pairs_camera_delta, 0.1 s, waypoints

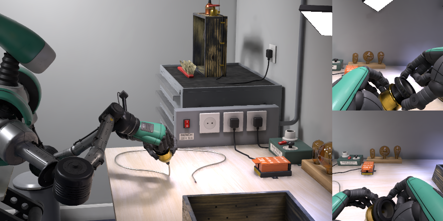R -15 115 1782, 24 63 74, 97 -11 -22, 32, tips 15 13 124, 15 77 125, 6 44 70, -10 40 62, -21 40 56. L -8 137 1815, 39 72 -57, -90 43 -8, 40, tips 16 -19 124, 21 -73 125, 4 -75 125, -12 -68 122, -28 -70 109. Camera 1455, 0 -97 -24

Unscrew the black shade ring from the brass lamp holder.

R: position x=+0 y=+0 z=+0 rotation rx=-8.1 ry=-21.1 rz=-24.6 grip=-16 thumb thumb_x=+0 thumb_y=+13 thumb_z=-2 index index_x=+1 index_y=-12 index_z=-2 middle middle_x=+0 middle_y=+0 middle_z=-3 ring ring_x=+0 ring_y=+0 ring_z=-3 little little_x=+0 little_y=+0 little_z=-2 | L: position x=+0 y=-1 z=+0 rotation rx=+0.2 ry=+0.3 rz=+0.1 grip=-15 thumb thumb_x=+2 thumb_y=-20 thumb_z=-4 index index_x=+0 index_y=+12 index_z=-2 middle middle_x=+0 middle_y=+5 middle_z=-1 ring ring_x=+0 ring_y=+0 ring_z=+0 little little_x=+0 little_y=+0 little_z=+0
